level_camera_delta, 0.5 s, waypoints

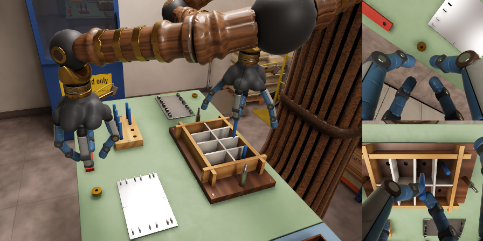R 206 441 746, 0 100 0, -41 0 -91, 5, tips 0 -12 178, 115 0 177, 0 12 178, -116 0 177. L -221 468 554, 1 100 0, 97 -1 23, 41, tips 0 30 179, 31 0 179, 0 -30 179, -31 0 179. Base. Camera 1475, 3 53 84, 100 -5 0

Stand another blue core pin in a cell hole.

R510539497500500499495t500526481i499500500m500461468r501500500 L500500500500500500499i500500500m500500500r501500500 B500500500
